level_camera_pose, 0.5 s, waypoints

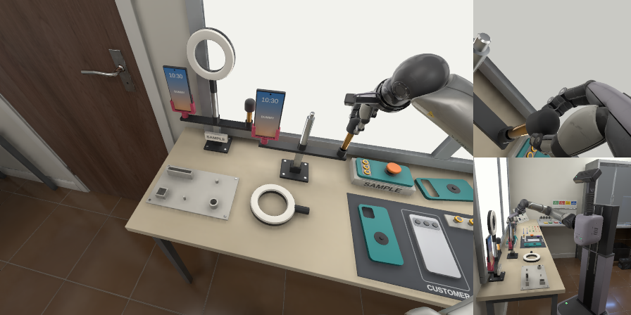R 297 344 418, 0 100 0, 23 0 97, 25, tips 12 19 104, 20 58 105, 5 56 105, -9 36 47. Base. Head -10 48. Camera 1360, 0 74 67, 100 0 0
R574586354500600500523500597025t500500500i500500500m500500500r500500500 B500500500 E500500

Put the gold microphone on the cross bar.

R575587354499600500522500598011t501513497i499493498m500494498 E501500
